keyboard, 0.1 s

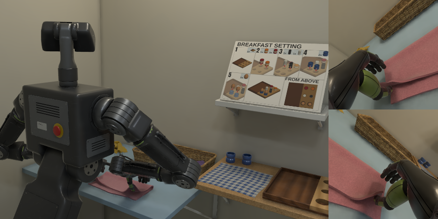R -107 662 1333, 14 95 28, 46 -31 83, 47, tips 15 16 124, 21 77 125, 4 77 125, -13 77 121, -28 79 109. L -309 665 1445, 15 95 26, -48 30 -83, 46, tips 15 -16 124, 21 -77 125, 4 -77 125, -12 -78 121, -28 -79 110. Base. Camera 707, 1 23 97, 100 -2 0

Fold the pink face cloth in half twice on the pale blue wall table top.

R> d4 r9 s4 q2 x1 L> a7 r10 w3 e1 x1
